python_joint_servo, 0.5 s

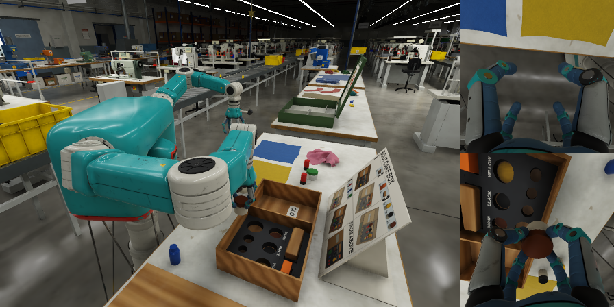R joints 88 51 -75 114 96 -86 -45, 396 -139 169, -1 0 -100, -60 80 1, 38, tips 0 -25 123, 26 0 123, 0 26 123, -26 0 123. L joints 67 102 -67 116 -78 82 -32, 364 459 182, 0 1 -100, 46 -89 -1, 80, tips 0 47 123, 46 0 123, 0 -47 123, -46 0 123. Torso joints 446. Base. Camera 381 -735 616, -3 90 -43, 100 3 -1
right.servo_j([1.543, 0.886, -1.309, 1.989, 1.679, -1.503, -0.793])
right.gripper.move(0.038)
right.move_thumb(0.000, -0.025, 0.123)
right.move_index(0.026, 0.000, 0.123)
right.move_middle(0.000, 0.026, 0.123)
right.move_ring(-0.026, 0.000, 0.123)
left.servo_j([1.165, 1.776, -1.161, 2.028, -1.368, 1.426, -0.559])
left.gripper.move(0.080)
left.move_thumb(0.000, 0.047, 0.123)
left.move_index(0.046, 0.000, 0.123)
left.move_middle(0.000, -0.047, 0.123)
left.move_ring(-0.046, 0.000, 0.123)
torso.move(0.446)
base.move(0.000, 0.000, 0.000)

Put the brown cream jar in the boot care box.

right.servo_j([1.546, 0.737, -1.325, 1.586, 1.651, -1.517, -0.836])
right.gripper.move(0.023)
right.move_thumb(0.000, -0.014, 0.118)
right.move_index(0.010, -0.003, 0.117)
right.move_middle(0.002, 0.010, 0.116)
right.move_ring(-0.010, -0.003, 0.117)
left.servo_j([1.161, 1.783, -1.162, 2.033, -1.367, 1.423, -0.554])
left.move_index(0.047, 0.000, 0.123)
left.move_ring(-0.047, 0.000, 0.123)
base.move(0.001, 0.000, 0.000)
